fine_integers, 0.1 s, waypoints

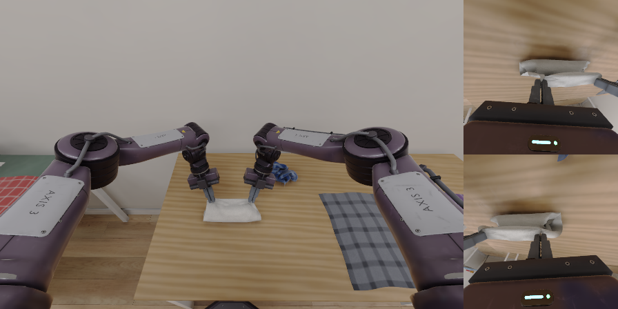R 501 -81 914, -40 26 -88, -10 -97 -24, 2. L 501 81 914, -40 -26 -88, 11 -97 23, 3. Base. Head 0 45. Camera 139 0 1533, 70 0 -71, 0 -100 0
50079,-8055,91402,-28202,736,6145,206,50121,8057,91381,28194,913,-6072,262,0,0,0,-17,7859

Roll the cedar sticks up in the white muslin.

51355,-8050,89865,-28107,843,6506,345,51278,8094,89758,28263,903,-5688,370,-37,11,1,-6,7856
